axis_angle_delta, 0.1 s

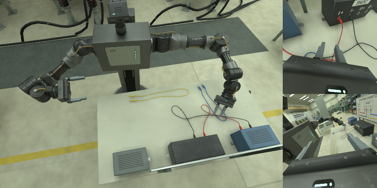R 393 -216 1178, -15 99 -7, 98 13 -16, 110. L 494 615 891, 66 -37 -66, -49 -87 -1, 32. Base. Camera 819 74 1828, -49 2 -87, 7 100 -1

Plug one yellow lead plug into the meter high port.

right position: 0.0 0.0 0.0
left position: -2.1 -6.2 -0.2; rotation: -0.02 0.08 -1.00 8.5
base: 0.0 0.0 0.0
